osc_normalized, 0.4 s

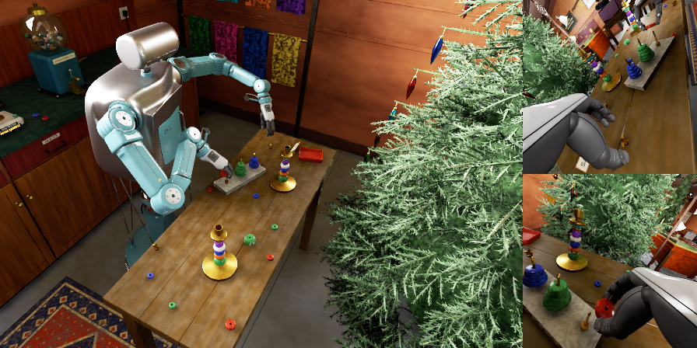R 377 -40 106, 15 33 -93, 91 -41 0, 33, tips 15 22 124, 24 69 125, 6 70 125. L 482 347 102, 0 0 -100, -62 79 0, 54, tips 15 -12 124, 24 -81 125, 7 -81 125. Base. Camera 704 -1074 1010, -12 76 -64, 98 21 6

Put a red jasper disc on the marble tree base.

[-0.006, 0.073, 0.113, -0.241, 0.110, 0.065, 0.63, 0.000, 0.000, 0.000, 0.000, 0.000, 0.000, 0.000, 0.000, 0.000, 0.000, 0.000, 0.000, 0.000, 0.000, 0.000, -0.13, 0.000, 0.000, 0.000, 0.000, 0.000, 0.000, 0.000, 0.000, 0.000, 0.000, 0.000, 0.000]
